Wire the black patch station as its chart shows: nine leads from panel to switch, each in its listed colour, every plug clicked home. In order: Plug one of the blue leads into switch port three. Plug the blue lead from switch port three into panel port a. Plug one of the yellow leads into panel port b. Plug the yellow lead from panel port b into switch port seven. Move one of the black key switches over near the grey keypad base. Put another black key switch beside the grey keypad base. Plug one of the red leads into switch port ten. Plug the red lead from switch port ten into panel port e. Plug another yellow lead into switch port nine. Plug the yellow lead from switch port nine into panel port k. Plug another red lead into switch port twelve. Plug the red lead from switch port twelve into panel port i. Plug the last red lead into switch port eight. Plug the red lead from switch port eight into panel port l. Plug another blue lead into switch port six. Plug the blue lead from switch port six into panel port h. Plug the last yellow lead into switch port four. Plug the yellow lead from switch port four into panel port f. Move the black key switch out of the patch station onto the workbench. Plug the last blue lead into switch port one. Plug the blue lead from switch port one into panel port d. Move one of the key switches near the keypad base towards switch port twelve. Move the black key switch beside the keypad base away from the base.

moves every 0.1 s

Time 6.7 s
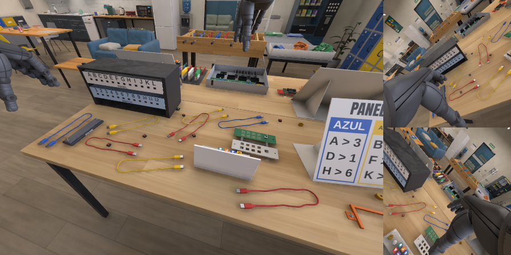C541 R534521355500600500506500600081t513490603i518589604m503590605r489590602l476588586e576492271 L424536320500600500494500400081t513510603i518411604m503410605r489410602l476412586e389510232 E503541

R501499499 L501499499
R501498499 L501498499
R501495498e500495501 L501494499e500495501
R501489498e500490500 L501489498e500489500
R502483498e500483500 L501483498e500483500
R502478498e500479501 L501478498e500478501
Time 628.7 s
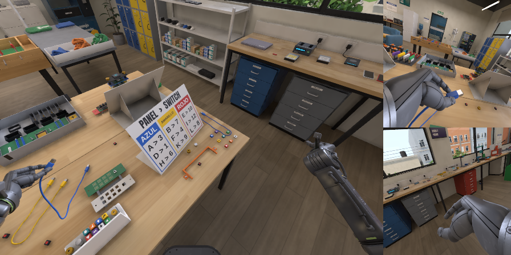C549 R631630345506557582600500493012t513522604i513557605m505536562r492534556l482533550e610607236 L385613308535553577591500459003t513471605i513450606m505463553r491465547l482465543e395581190 E500548

hold
hold
hold
hold
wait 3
L498492504e497499503
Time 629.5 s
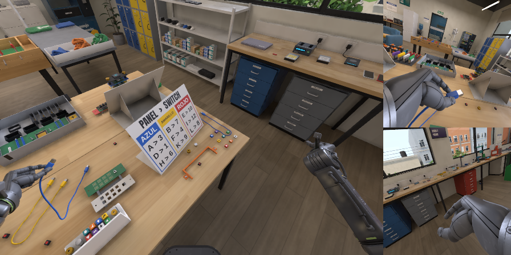C549 R631630345506557582600500493012t513522604i513557605m505536562r492534556l482533550e610607236 L385613308535553577591500459003t513471605i513450606m505463553r491465547l482465543e395581190 E500548

L495483509501501499500e494499507
L493474514502502499500e492500511
L492470517503502499500e491502513
L491468518503502499500e491504515
L491466519503501499500e491507517
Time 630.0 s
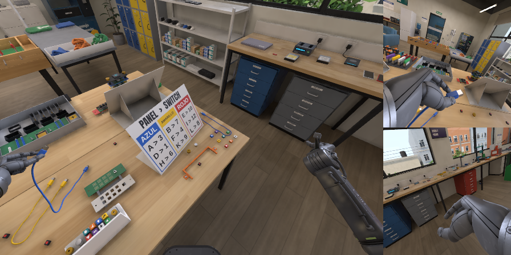C549 R631630345506557582600500493012t513522604i513557605m505536562r492534556l482533550e610607236 L382601314538550578590500457003t513471605i513450606m505463553r491465547l482465543e392581194 E500548

L491465518503501499500e492509519
L491465518503502499500e493511521
L492465517503502499500e493512522
L492465516503502499500e493511524
L493464516503502498500e490503523
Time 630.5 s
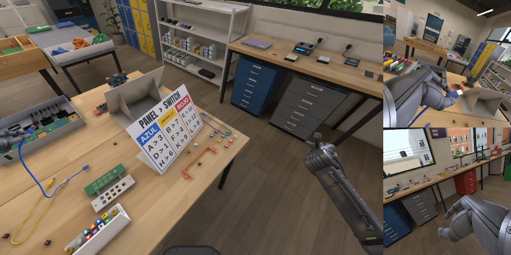C549 R631630345506557582600500493012t513522604i513557605m505536562r492534556l482533550e610607236 L378586322541546579589500454003t513471605i513450606m505463553r491465547l482465543e389585203 E500548

L494463515503502498500
L494463514503502499500
L494463513503501499500
L495462512504501499500
L496462511504501498500
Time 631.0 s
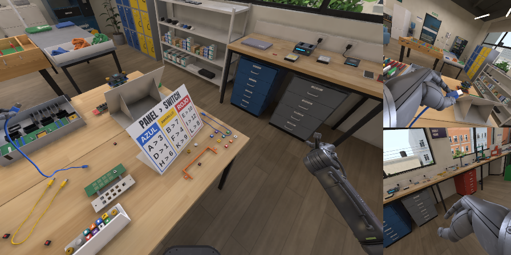C549 R631630345506557582600500493012t513522604i513557605m505536562r492534556l482533550e610607236 L376570329544542580588500452003t513471605i513450606m505463553r491465547l482465543e383582212 E500548

L496463510503502498500
L496466510503502499500e490485515
L497471508e491485513
L498477506502501499500e493487510
L499485503
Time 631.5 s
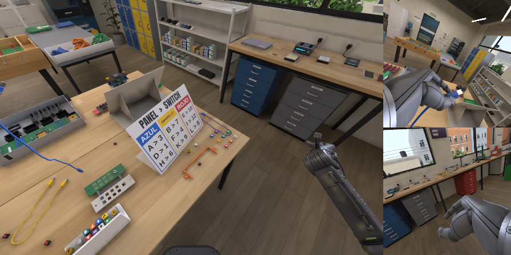C549 R631630345506557582600500493012t513522604i513557605m505536562r492534556l482533550e610607236 L374557333547538580586500450003t513471605i513450606m505463553r491465547l482465543e379575219 E500548

hold
hold
hold
hold
hold
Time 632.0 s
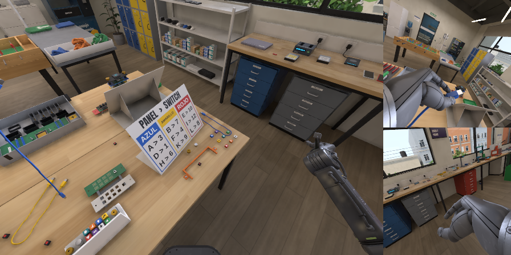C549 R631630345506557582600500493012t513522604i513557605m505536562r492534556l482533550e610607236 L374556334547538580586500450003t513471605i513450606m505463553r491465547l482465543e378574219 E500548

L501499498
hold
L501499498
L501499498
hold
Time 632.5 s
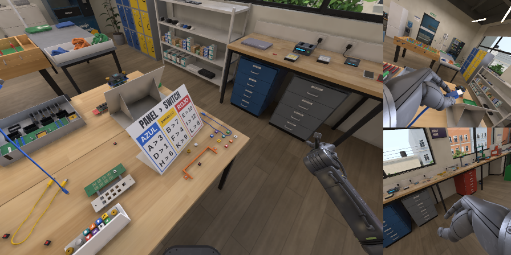C549 R631630345506557582600500493012t513522604i513557605m505536562r492534556l482533550e610607236 L374556333547538580586500450003t513471605i513450606m505463553r491465547l482465543e378574219 E500548

hold
hold
hold
hold
hold
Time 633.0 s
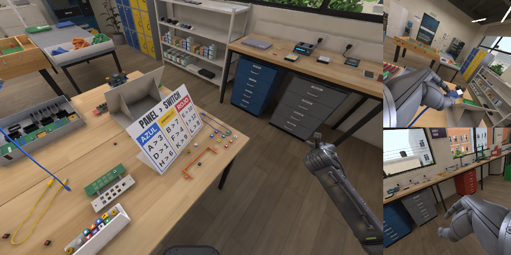C549 R631630345506557582600500493012t513522604i513557605m505536562r492534556l482533550e610607236 L374556333547538580586500450003t513471605i513450606m505463553r491465547l482465543e378575219 E500548

hold
hold
hold
hold
hold
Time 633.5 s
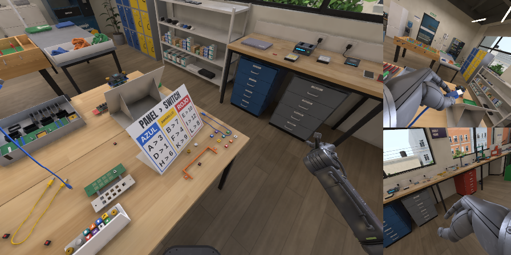C549 R631630345506557582600500493012t513522604i513557605m505536562r492534556l482533550e610607236 L374556333547538580586500450003t513471605i513450606m505463553r491465547l482465543e378575219 E500548

hold
hold
hold
hold
hold
